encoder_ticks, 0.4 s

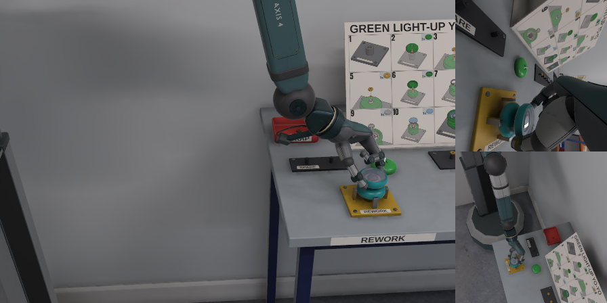R joints 5 96 71 -38 -51, 673 -72 63, 35 -50 -79, 83 55 2, 33, tips 15 13 124, 16 79 125, 6 43 71. Torso joints 938. Camera 263 -808 627, 14 83 -53, 98 -17 -2
2107,3136,2853,1616,1463,33,15,13,124,16,79,125,6,43,71,938

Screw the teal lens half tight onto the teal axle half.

2140,3103,2795,1864,2000,18,16,27,122,16,66,124,6,43,67,938
